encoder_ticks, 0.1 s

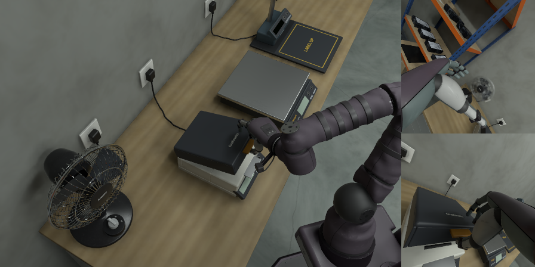R joints -1 -33 -9 139 88 -71 -80, 291 -479 199, 10 -42 -90, 22 -88 43, 37, tips 15 4 140, 15 78 141, 7 35 80, -9 32 70, -23 32 63. L joints -37 -24 -10 115 17 25 52, 466 76 491, 17 -97 -15, -97 -19 14, 114, tips 15 24 137, 21 -109 141, 4 -109 141, -13 -110 136, -28 -111 118. Torso joints 515. Camera 614 104 1136, -16 -56 -81, -96 27 1
2040,1673,1949,3631,3050,1242,1138,37,15,4,140,15,78,141,7,35,80,-9,32,70,-23,32,63,1628,1779,1937,3355,2244,2331,2638,114,15,24,137,21,-109,141,4,-109,141,-13,-110,136,-28,-111,118,515

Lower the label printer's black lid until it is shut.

2059,1758,1976,3687,3010,1169,1319,42,16,0,139,15,80,141,7,35,80,-9,32,70,-23,32,63,1628,1779,1936,3355,2244,2331,2637,114,15,24,137,21,-109,141,4,-109,141,-13,-110,136,-28,-111,118,515
